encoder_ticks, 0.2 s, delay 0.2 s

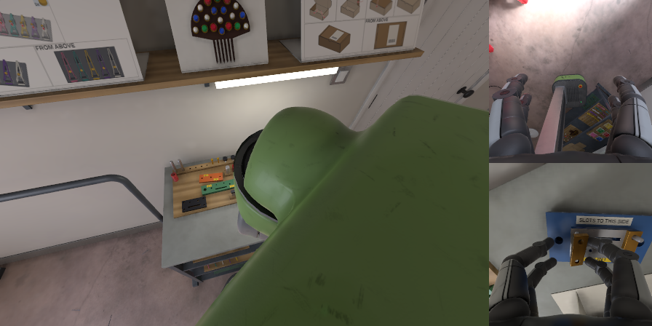R joints 75 35 19 31 148 103 -133, 226 -734 886, 0 0 -100, -89 -45 0, 49, tips 19 -32 147, 18 32 146, -18 32 147, -18 -32 146. L joints 95 -29 91 53 65 -154 145, 47 570 1059, 0 0 -100, 100 -9 0, 126, tips 18 74 147, 18 -74 147, -18 -74 147, -18 74 147. Torso joints 822. Base. Head -60 52. Camera 68 -67 1662, 31 -54 -78, -87 -50 0
2900,2451,2262,2398,3734,3215,530,49,19,-32,147,18,32,146,-18,32,147,-18,-32,146,3129,1716,3088,2646,2789,294,3698,126,18,74,147,18,-74,147,-18,-74,147,-18,74,147,822,0,0,2048,1364,2635

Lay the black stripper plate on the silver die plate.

2898,2454,2260,2396,3735,3214,531,48,19,-32,147,18,32,146,-18,32,146,-18,-32,146,3129,1716,3088,2646,2789,294,3698,126,18,74,147,18,-74,147,-18,-74,147,-18,74,147,822,0,0,2048,1363,2635
